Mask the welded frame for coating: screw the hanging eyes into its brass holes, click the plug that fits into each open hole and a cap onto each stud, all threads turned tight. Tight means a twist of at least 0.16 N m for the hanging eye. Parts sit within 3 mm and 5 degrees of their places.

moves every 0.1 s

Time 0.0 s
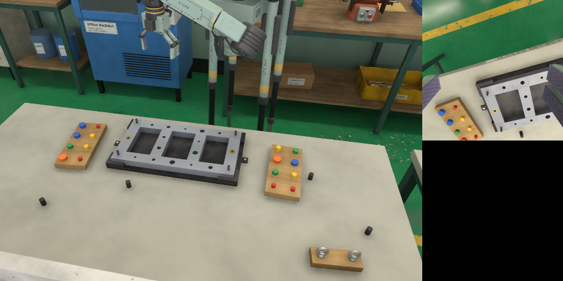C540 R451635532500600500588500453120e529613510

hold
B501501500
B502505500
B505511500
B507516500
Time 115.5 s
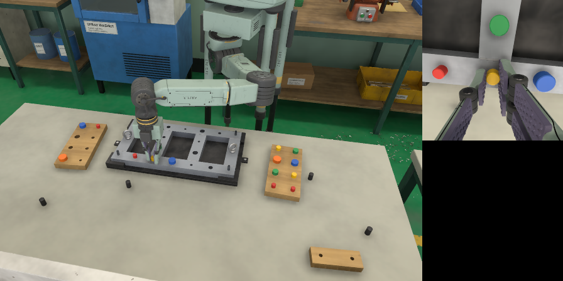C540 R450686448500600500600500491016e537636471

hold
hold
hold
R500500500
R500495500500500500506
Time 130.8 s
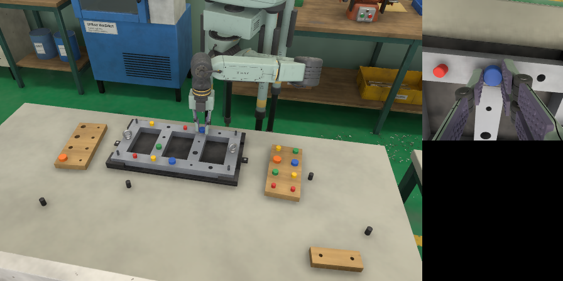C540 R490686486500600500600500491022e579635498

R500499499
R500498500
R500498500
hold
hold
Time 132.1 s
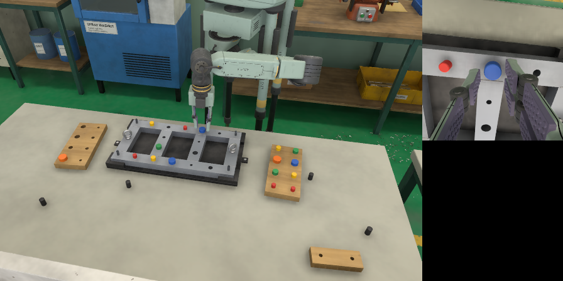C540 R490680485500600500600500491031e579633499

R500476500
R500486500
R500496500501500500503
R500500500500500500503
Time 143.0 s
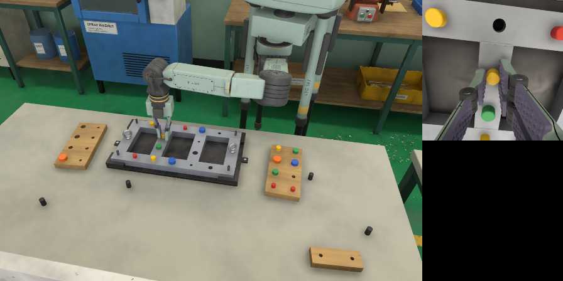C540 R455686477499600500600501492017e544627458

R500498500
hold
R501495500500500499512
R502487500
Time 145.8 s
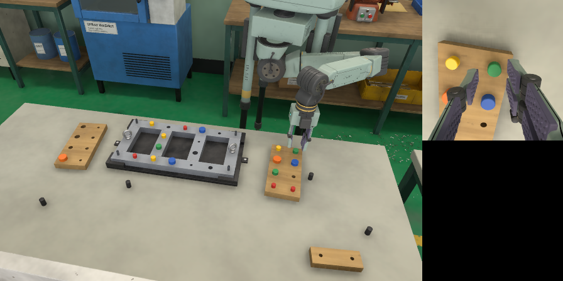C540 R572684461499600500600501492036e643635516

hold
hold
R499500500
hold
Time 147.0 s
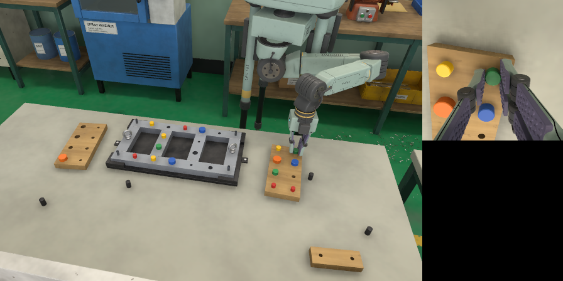C540 R573690461500600500600500492018e644639516

hold
hold
R500490500
R498479501
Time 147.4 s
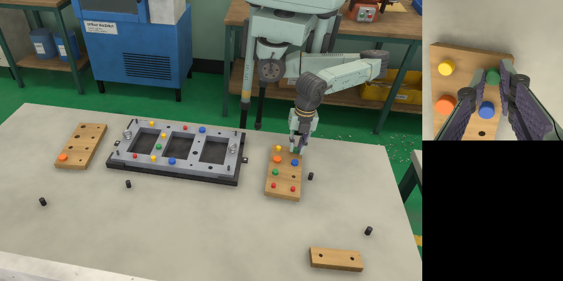C540 R573687461500600500600500492018e644638516

R487474504
R474477507
R460482510
R450485513e478476467
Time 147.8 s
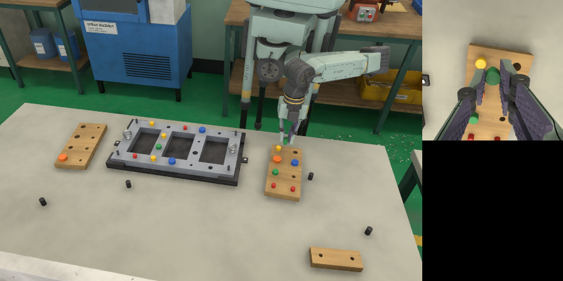C540 R560678464501600500600499492018e639631510

R446489515e474475465
R446491515e470476464
R445493515e466480461
R445494515e462493455
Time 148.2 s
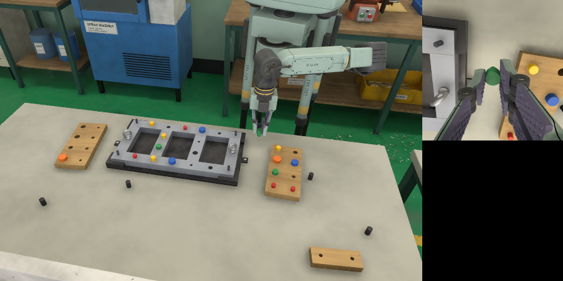C540 R537674471501600500600499492018e627620494

R445495515e458497455
R445496514e454500456
R445497515e449500459
R444498515e446504461
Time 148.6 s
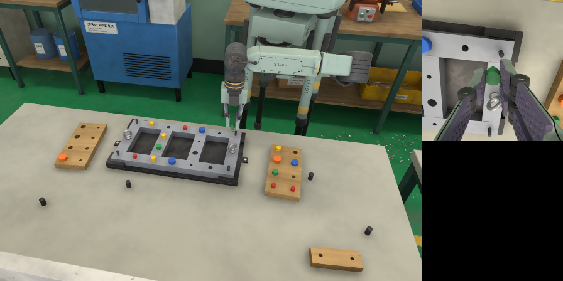C540 R517673476501600500600499492018e607619475

R445499515e442506465
R445499515
R446500514e441501479
R444500515e438507481
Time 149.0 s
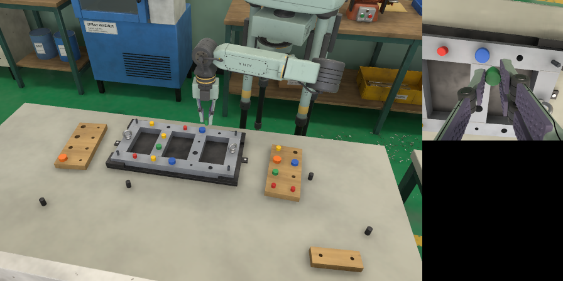C540 R491672483501600500600499492018e582619463

R444502515e438505487
R445504515
R445505515
R448507513
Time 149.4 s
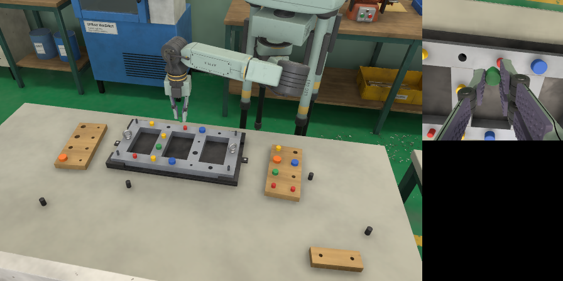C540 R468674489501600500600499492018e556620460

R460510510
R472511507
R486508503
hold
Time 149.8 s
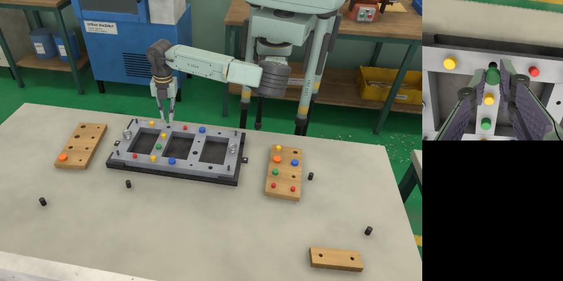C540 R458677492500600500600500492018e543621461

hold
hold
R500508499
R500515499
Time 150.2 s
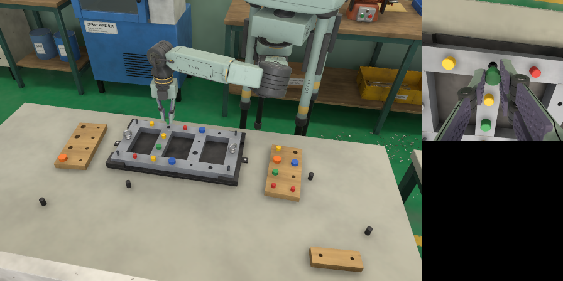C540 R458678492500600500600500492018e543621461

R500517500
R500514500
R500511500
R500509500
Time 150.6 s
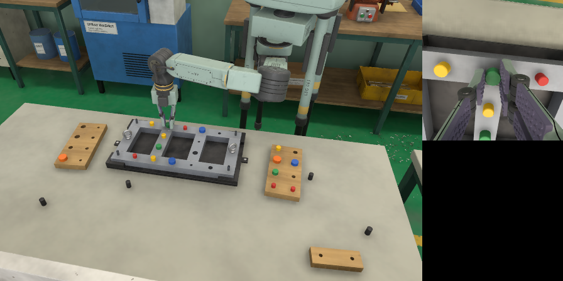C540 R458685492500600500600500492018e543624460

R500508500
R500509500
R500511500
R500514500
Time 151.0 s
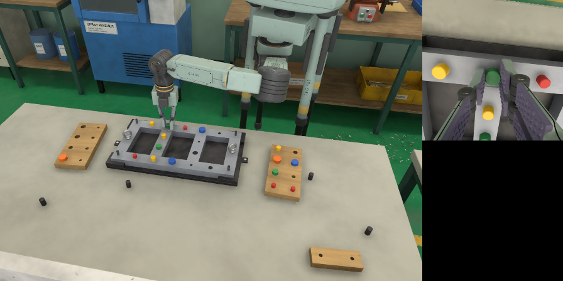C540 R458686492500600500600500492018e543625459

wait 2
R500513499
hold
R500512499
R500506500
R500499500
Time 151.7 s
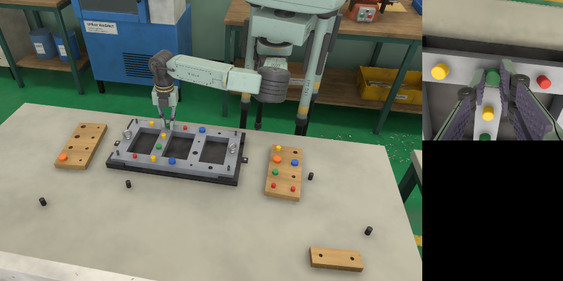C540 R458686492500600500600500492018e543625459

R500498500
hold
hold
R500498500500500500510
R500498500500500500509
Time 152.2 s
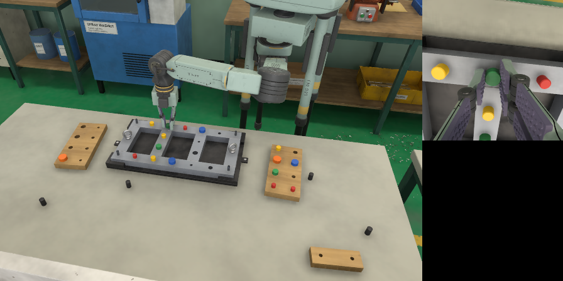C540 R458686492500600500600500492018e543625459

hold
hold
R500496499500500500503
R502487498
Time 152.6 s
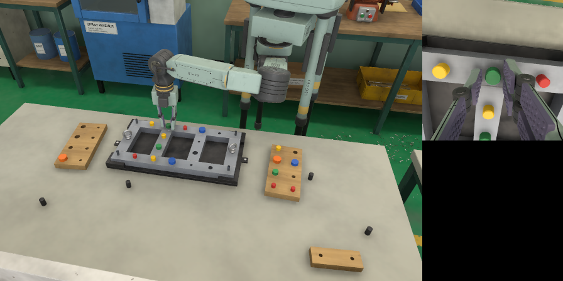C540 R458685492500600500600500492028e543624459

R509482493
R520483484
R531487475
R539489469
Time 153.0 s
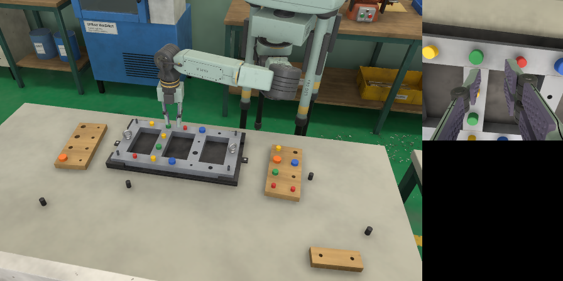C540 R464679487499600500600501492030e553622459

R541492468
R543494465
R542496467
R542497467
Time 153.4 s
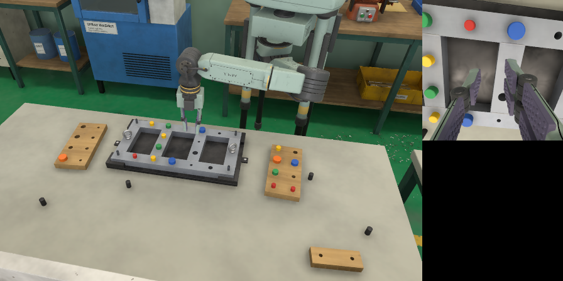C540 R483675472499600500600501492030e573624459

R542498466500500499500
R542498466
R543499466
R543499466
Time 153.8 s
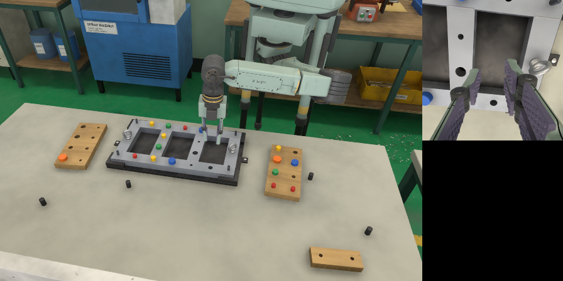C540 R501674458499600500600501492030e591628463

R542500466
R542501465
R543502465e529504515
R542503466e526490519
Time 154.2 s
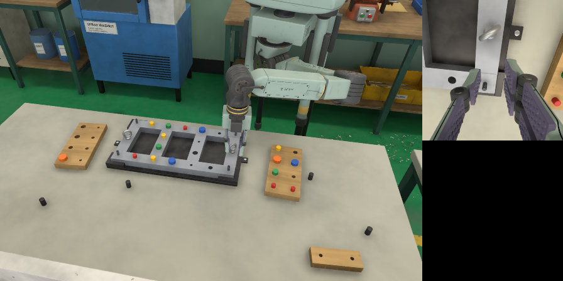C540 R517675445499600500600501492030e604632469

R543505466e524490519
R542506467e520501514
R542509466e518508511
R539512468
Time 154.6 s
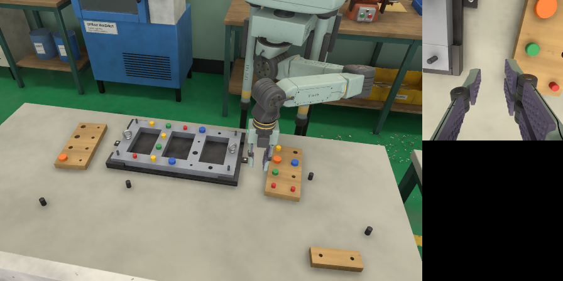C540 R537677429499600500600501492030e613631475

R533515473
R523518482
R512515490
hold
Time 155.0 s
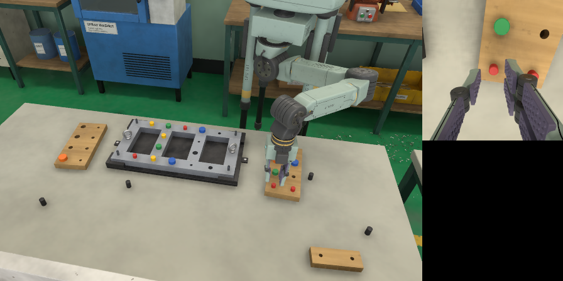C540 R547684421499600500600501492030e617636477

hold
hold
R500500500
R500502500
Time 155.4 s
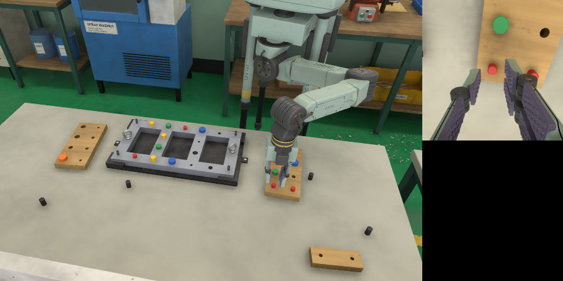C540 R547684421500600500600500492030e617636477

R500509500
R499516501500500500470
R499515500
R500509500
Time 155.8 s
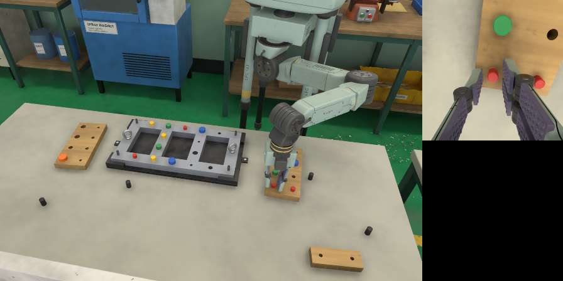C540 R547689421500600500600500492025e618638477

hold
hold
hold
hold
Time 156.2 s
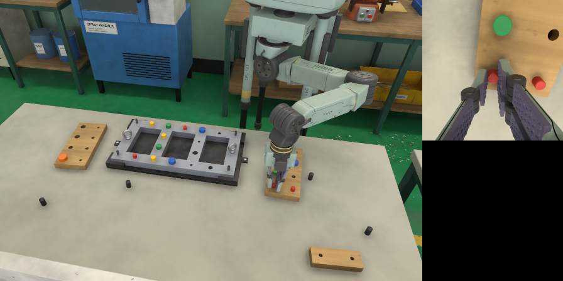C540 R547690421500600500600500492012e618638477

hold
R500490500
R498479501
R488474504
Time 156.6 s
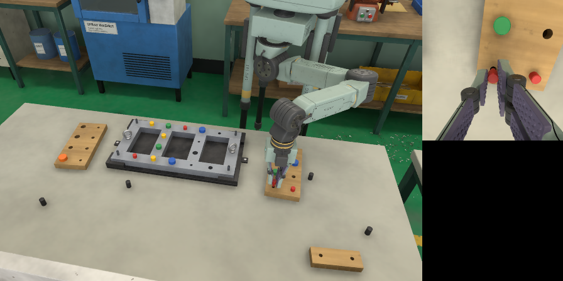C540 R547684421500600500600500492012e617636477

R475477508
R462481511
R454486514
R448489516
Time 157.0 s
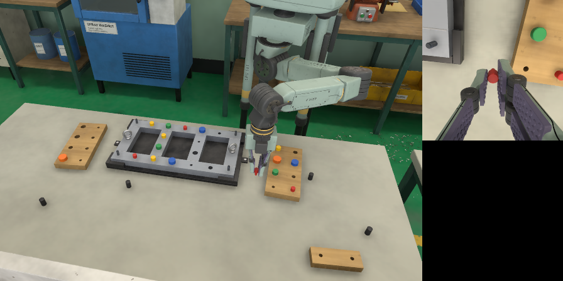C540 R530677426500600500600500492012e609631472

R447492517
R448494517
R447495517
R447497517
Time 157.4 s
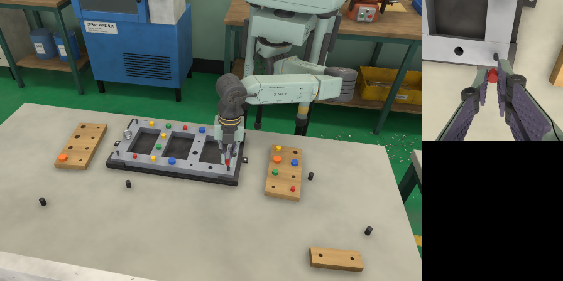C540 R508674433500600500600500492012e594627465

R446499517
R448502516
R452504515
R462507512
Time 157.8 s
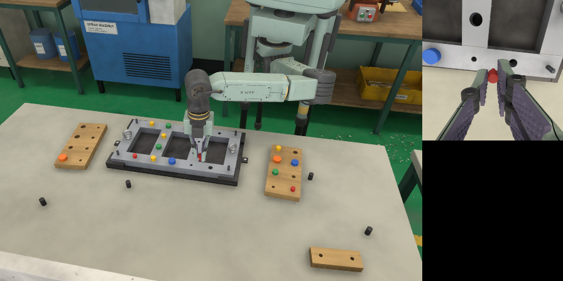C540 R487675440500600500600500492012e576626459

R473509509
R487507504
R496503501
hold
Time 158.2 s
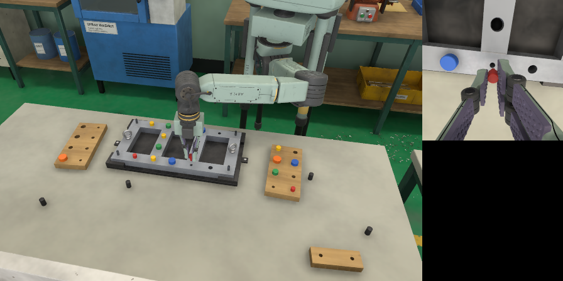C540 R482678441500600500600500492012e570627458

hold
R500507500
R499514500
R499517500
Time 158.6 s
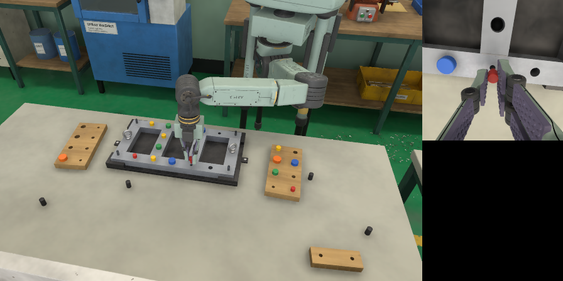C540 R482681441500600500600500492012e570628458

R499515500
R500511500
R500508500
R500508500
